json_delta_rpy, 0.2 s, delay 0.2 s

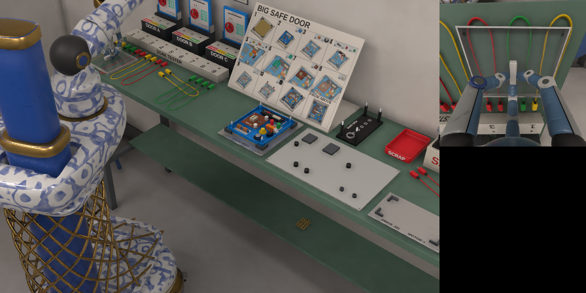R 558 161 20, 1 0 -100, 83 56 0, 14, tips 0 -14 147, 13 8 147, -14 8 147. Base. Camera -1148 -835 1061, 75 25 -61, 31 -95 -2

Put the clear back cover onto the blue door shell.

{"arm": {"position": {"x": 0.2, "y": -0.1, "z": 6.3}, "grip": 0.00, "index": {"index_x": 2.8, "index_y": 1.1, "index_z": 1.9}, "middle": {"middle_x": -2.8, "middle_y": 1.0, "middle_z": 1.3}}}
